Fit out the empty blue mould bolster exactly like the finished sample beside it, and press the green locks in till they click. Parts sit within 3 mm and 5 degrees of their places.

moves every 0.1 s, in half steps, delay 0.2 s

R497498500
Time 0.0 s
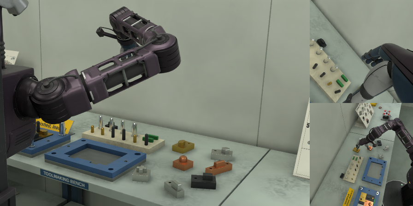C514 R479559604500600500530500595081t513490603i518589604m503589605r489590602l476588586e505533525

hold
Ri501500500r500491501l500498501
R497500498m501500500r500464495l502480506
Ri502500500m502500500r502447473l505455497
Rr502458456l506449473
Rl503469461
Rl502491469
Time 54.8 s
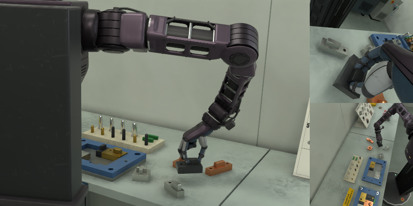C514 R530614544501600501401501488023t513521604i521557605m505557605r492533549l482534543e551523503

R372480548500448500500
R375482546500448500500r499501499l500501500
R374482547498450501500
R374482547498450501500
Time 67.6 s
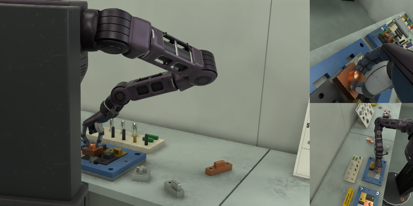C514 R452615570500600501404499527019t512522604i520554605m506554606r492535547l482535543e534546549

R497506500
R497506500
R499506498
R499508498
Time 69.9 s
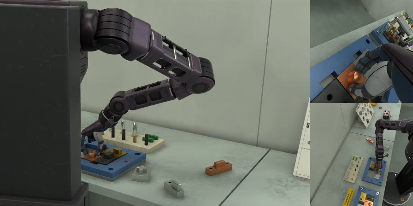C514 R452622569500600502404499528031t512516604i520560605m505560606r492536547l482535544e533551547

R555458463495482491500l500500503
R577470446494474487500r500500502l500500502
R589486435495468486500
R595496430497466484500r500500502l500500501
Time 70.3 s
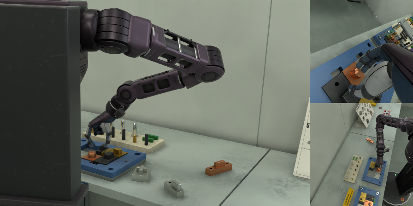C514 R461613563504600500402504519034t513516604i520562605m505562606r492534553l482533548e539542545

R598504430498466489500l500500502e537460412
R600506429499466493500e534470387
R601508427499464498500e525472383
R602510429497464503500r500500501e514472389
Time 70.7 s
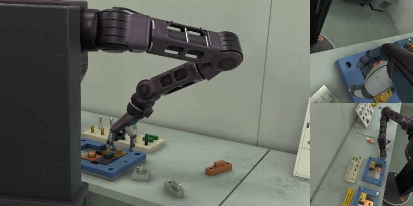C514 R482612549512599501401512495033t513516604i520562605m505562606r492534555l482533549e548531530

R602512432495466510500
R599514434495466512500
R589518441495470512500
R574520451495476510500
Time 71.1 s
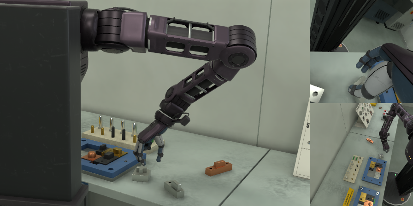C514 R503614534507600503405508470033t513516604i520562605m505562606r492534556l482533550e551525507

R553520467495482507500
R533520479497488503500
R516518488
R506512495499498498500
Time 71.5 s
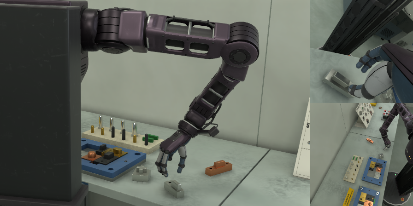C514 R517618525499600501411500455033t513516604i520562605m505562606r492534556l482533550e551523500

R500506500
hold
hold
hold
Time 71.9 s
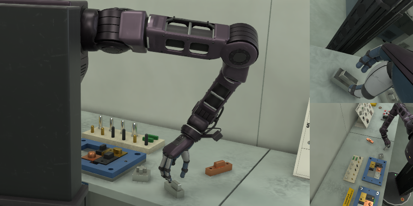C514 R519621524500600500412500453033t513516604i520562605m505562606r492534556l482533550e551524502

R498512501t500505500i500495500m500495500
R498522501
R500524503i500498499m500498499
R500518503t501516496i499492498m500492497r500500498l500500499
Rt500505499i499496500m500496499r500500499
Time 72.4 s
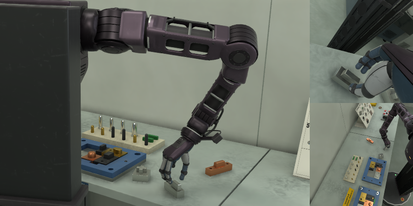C514 R519623524500600500411500454026t513520604i520559605m505559606r492534556l482533550e551525504

R497502500t501512496i499493499m500493498r500500498l500500498
Rt499492502i500503501m500504502r500500501l501500501
Rt499491503i501504501
Rt499492502i501498501m500498502
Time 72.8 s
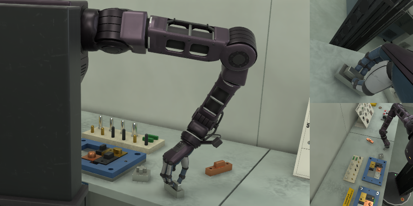C514 R519626524500600500411500454011t513529603i519553605m505553604r492534554l482533549e551526506

R497498500t500498500i500496500
R497496500i500494500m500494500
Ri500495500m500494500
Ri500495500m500494499
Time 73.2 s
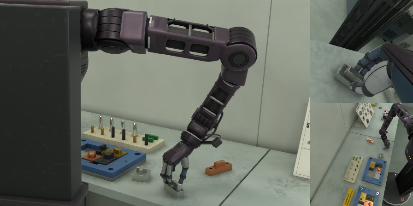C514 R519626524500600500411500454019t512521605i520552605m505553606r492534555l483533550e551526506

Rt500503499i500498499m500498498
Rt501510498i499496498m500496497r500500498l500500498
Rt502517495i498494497m500494496
Rt502517495i498493497m500492497r500500497l500500498
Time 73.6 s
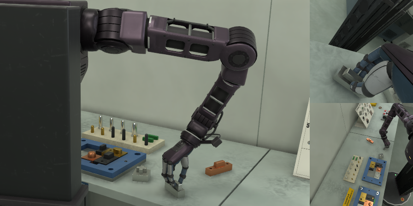C514 R519625524500600500411500454012t512523604i520548605m505547605r492534555l483533550e551526505

Ri499492497m499492496l500500498
Ri499491497m499491496r500500498
Rt501516494r500500498l501500498
Rr500500498
R498498501r499500498l500500498
R498492501
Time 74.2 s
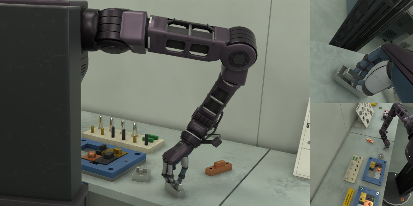C514 R519625524500600500411500453007t513527604i520546605m505546604r492534551l483533546e551526505

R497484503r500500498l500500498
R491466508500502500500
R482452516500506500500
R460446533499514498500
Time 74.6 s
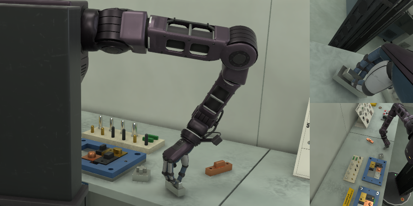C514 R519623524500600500411500454007t513527604i520546605m505547605r492534549l482533544e551525504

R439450551499522498500r500501499l500501500
R420464570500528500500
R410478579501532502500
R404486584501536502500
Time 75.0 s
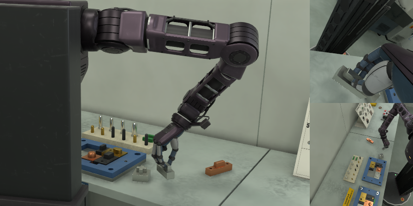C514 R509613532501600500406501465007t513527604i520546605m505547605r492534548l482533544e551523502

R404490584500536500500r499501499l500501499
R402492586500536500500
R402490586501536502500
R401490584501536502500e474526595
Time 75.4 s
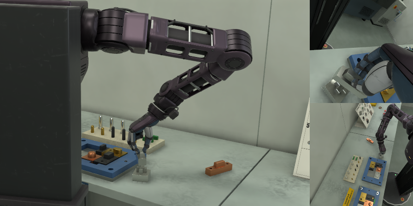C514 R490611550501600499401501489007t513527604i520546605m505547605r492535547l482534543e551528516

R401490584501538502500
R401490584503538500500
R401490584503536500500
R402492583503536500500
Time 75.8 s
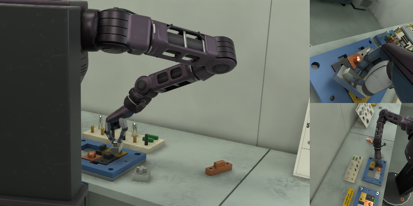C514 R469609568501600499401501515007t513527604i520546605m505547605r491535547l482535543e545534536

R407496582503536500500
R416504574501532502500
R429514562501526502500
R455524540503518500500
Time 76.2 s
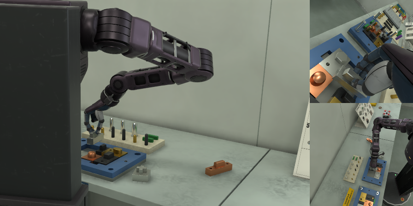C514 R450609585500600499408501540007t513527604i520546605m505547605r491535547l482535543e533545553

R475528520503510500500
R490522506502504499500
R496514501
hold
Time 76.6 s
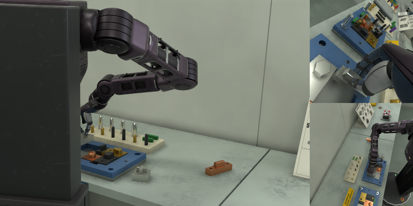C514 R441614592500600499413500550007t513527604i520546605m505547605r491535547l482535543e523553559

R499502498
hold
hold
hold
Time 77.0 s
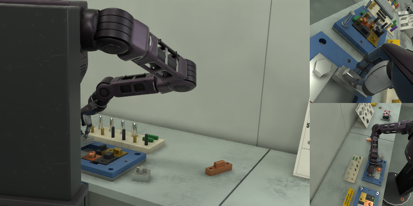C514 R441615592500600499413500550007t513527604i520546605m505547605r491535547l482535543e522554559

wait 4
R497498497503500500500
R496496495508502501500
R496498498510502502500
R496500498507502502500
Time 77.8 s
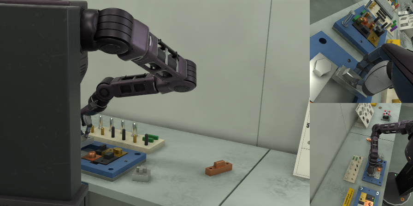C514 R441616592500600500413500550007t513527604i520546605m505547605r491535547l482535543e522554559

R496504498
R497506500
R497508500
R497508497
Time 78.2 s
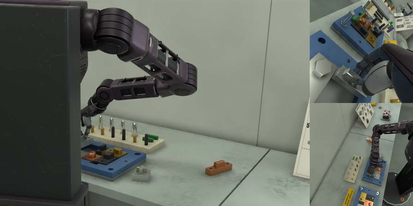C514 R441616592499600505414497551007t513527604i520546605m505547605r491535547l482535543e522556557

R499508498
R499508498
R497508500
R494508500
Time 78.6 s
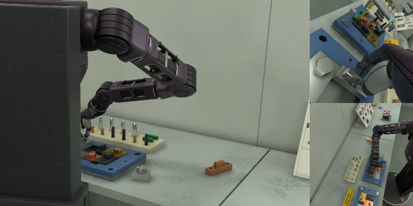C514 R441618592499600505414497551007t513527604i520546605m505547605r491535547l482535543e522557556

R493508501
R493508501
R494506502
R496506501
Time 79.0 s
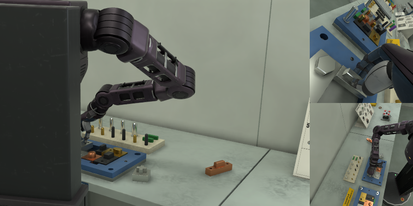C514 R440621593499600505414497551007t513527604i520546605m505547605r491535547l482535543e521559556

R497504500
hold
hold
R499502498t501508498i499496499m500495498
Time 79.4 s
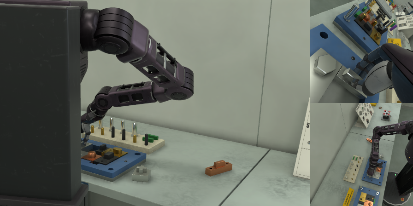C514 R440622593499600505414497551007t512527604i520546605m505546605r491535547l482535543e520560556

Rt500501500i500501500m500500501
R499500498t500498500i500502500m500502500
R499498498t500496500i500504500m500504500
R500490497500498500500t500490500i501513500m500514499r500500501l500500501
R503482495499494498500t500485500i500518500m500519500r500498503l501498502
R514478485499482498500t500490500m500514500r500499505l500498504
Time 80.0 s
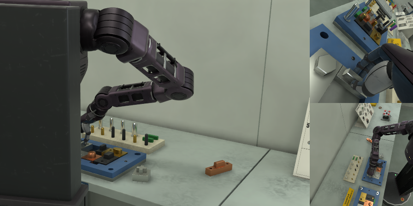C514 R440622593499600505414497551012t512524604i520548605m505549605r491535547l482535543e520560556

R527476476497470497500t500496500l500499503e529440515
R541480464495456497500r500500502e531424518
R550486456493446498500r500500502l501500501
R555492454493442498500l501500501
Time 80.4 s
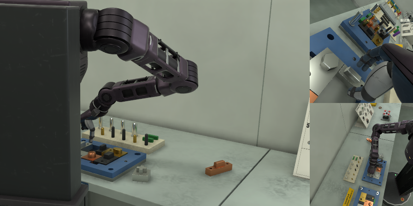C514 R443618590500600504408498540041t512512604i520566605m505566605r491534551l482533546e524552558

R560496453496440498500r500500502l500500501
R558498451499438498500r500500502l500500501
R557498450499436498500l500500501
R557500450497436500500l500500501
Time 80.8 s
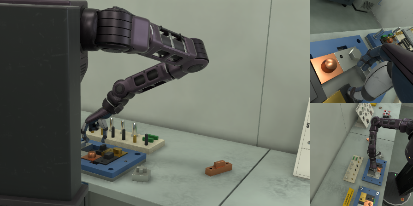C514 R455616581500600501400500500041t512512604i520566605m505566605r491534553l482533548e529538560

R559500449497436500500r500500501l500500501
R559500449499436498500l500500501
R557500447499436498500
R557500447499438498500l501500501
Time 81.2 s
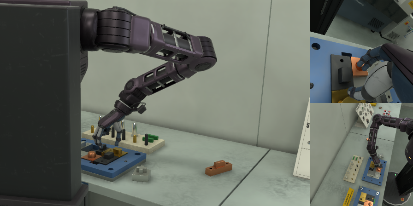C514 R467616570500600501410500456041t512513604i520566605m505566605r491534555l482533549e534536554

R559500449499436498500e511486491
R558502451499438498500
R557504453499438498500
R551508455499444498500
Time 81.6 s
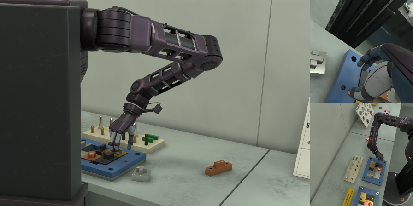C514 R480616560500600501439500421041t512513604i520566605m505566605r491534556l482533550e537535551

R542510463499454498500
R530514474499466498500
R520516483499478498500
R509514489500488497500
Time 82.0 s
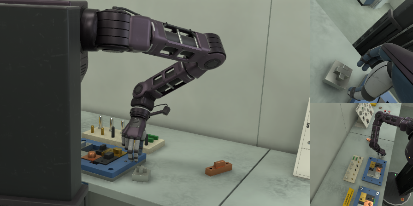C514 R491617551499600500474500403041t512513604i520566605m505566605r492534556l482533550e539534548

R503510495500494497500
R500506497
hold
hold
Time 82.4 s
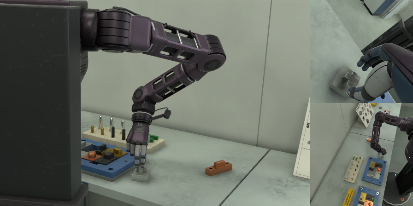C514 R494620548500600500485500401041t512513604i520566605m505566605r492534556l482533550e539535548

hold
Rt500499501i500501501
Rt500494501i498507501m499492497
Rt500487501i496515501m499476482
Rt500481499i495519498m500472466
Rt501483498i495514497m500483468
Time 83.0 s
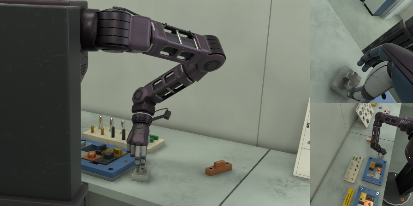C514 R494621548500600500485500401045t512509605i519571606m505561603r492534556l482533550e539535549

Rm501494479
Ri498503499m501499491
Rm500499495
Rm500500497
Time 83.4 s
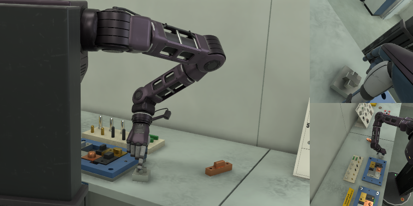C514 R494621548500600500485500401060t513490603i513588604m505537567r492534556l482533550e539535549

Rm500500498
hold
R497502500t500512501i500487502
R497514500t500516501i500483502
R497524500t499514501i500485501
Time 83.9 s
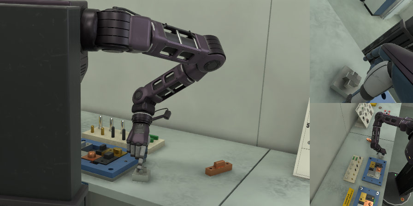C514 R494621548500600500485500401060t513490603i513589604m505537563r492534556l482533550e539535549

R497524500t499512500i500489500
R497516500t500507500i500494500
R499508498t500501500i500499500
R499502498t500505500i500494500
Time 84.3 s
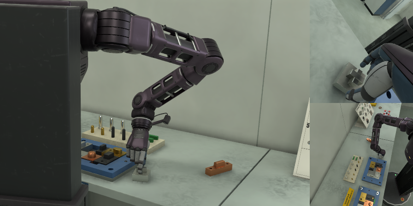C514 R494625548500600500485500401032t512508605i513569606m505537562r492534556l482533550e537538549

Rt501521497i502478496m500500498r500500498l500500498
Rt500500499i500498500m500499500r501500500l499500500
Rt500502500i500501500m500500501r500500501l500500501
R497500500t500504499i500495499m500500501r500500501l500500501
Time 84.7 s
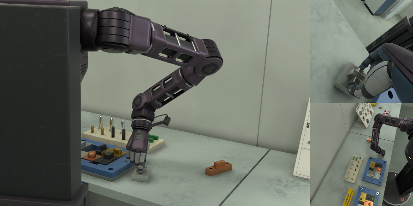C514 R494626548500600500485500401017t513519604i513559605m505537561r492534555l482533549e537538550

R497502500t501516497i501484496m500500498r500500498l501500498
Rt502522494i503478493
Rt502521494i503479493m500500497r500500497
Rt502521494i503479493m500500497r500500498l501500498
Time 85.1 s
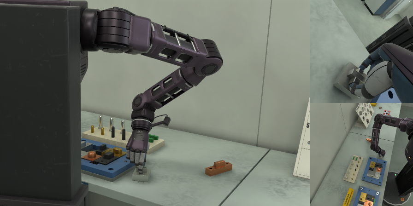C514 R494626548500600500485500401016t513519604i513558605m505536561r492534554l482533549e537538550

Rr500500498
Rm500500497r500500498l500500498
Rt502521494r500500498l500500498
hold
Rm500500498r500500498l500500498
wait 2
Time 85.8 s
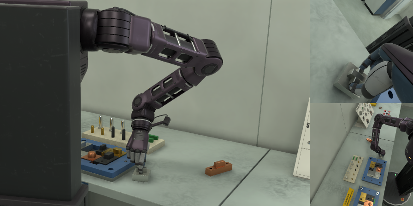C514 R494626548500600500485500401015t513520604i513558605m505536556r492534550l483533545e537538550

R500494500m500501498r499501499l500501499
R498486501e504484502
R494468505
R485450513500504500500r500501499l500501500
R467436529500508500500
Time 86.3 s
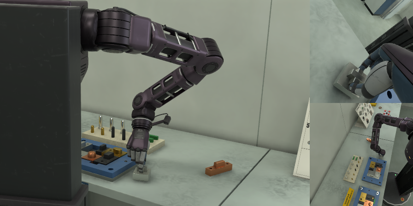C514 R494624548500600500485500401016t513519604i513558605m505537553r491534548l482534543e537537550

R447436549500512500500
R427448569500518500500
R415464582500522500500
R409472588500522500500e439502567
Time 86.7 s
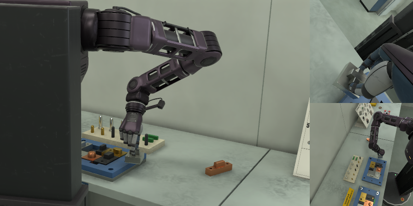C514 R486612556500600500478500402016t513519604i513558605m505537553r492535548l482535543e536532553

R408476586500522500500e436498564
R409478585501522502500e430504559
R412482582501522502500e427506553
R421496574501520502500e432510544
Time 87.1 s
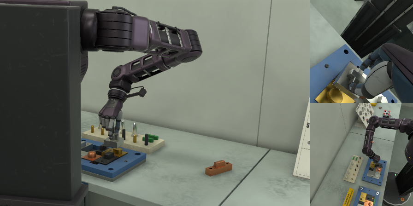C514 R467607575500600500463500407016t513519604i513558605m505537553r492535548l482535543e524532567

R436510561501516502500e437520534
R459522538503510500500e456520520
R479526518t501521493r500501499l500501499
R491522505502502499500
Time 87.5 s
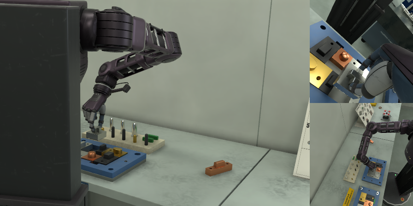C514 R452608590500600499451499413016t513519604i513558605m505537553r492535548l482535543e509535576

R497514500
hold
hold
hold
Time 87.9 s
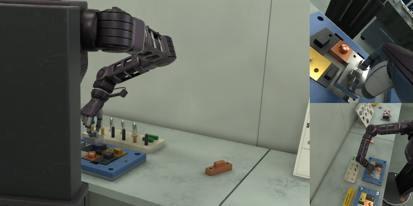C514 R450612591500600499450500414016t512520604i513558605m505537553r492536547l482536542e505538577

R497498497
R495502497
R495504497
R497506497
